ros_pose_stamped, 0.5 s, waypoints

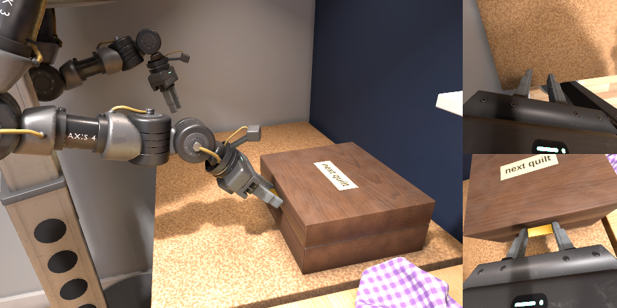R 294 -361 96, 66 -27 -70, -38 -93 0, 50. L 304 127 172, 18 -16 -97, -67 -74 0, 31. Camera -60 -784 461, 47 76 -44, 83 -55 -6
right_pose: {position: {x: 0.2936, y: -0.3611, z: 0.0960}, orientation: {x: 0.905, y: -0.178, z: 0.380, w: 0.074}}
right_gripper: {position: 0.0500}
left_pose: {position: {x: 0.3044, y: 0.1266, z: 0.1724}, orientation: {x: 0.927, y: -0.355, z: 0.115, w: 0.043}}
left_gripper: {position: 0.0308}

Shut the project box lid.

right_pose: {position: {x: 0.2927, y: -0.3611, z: 0.0859}, orientation: {x: 0.906, y: -0.180, z: 0.375, w: 0.076}}
right_gripper: {position: 0.0397}
left_pose: {position: {x: 0.3045, y: 0.1265, z: 0.1723}, orientation: {x: 0.927, y: -0.355, z: 0.114, w: 0.043}}
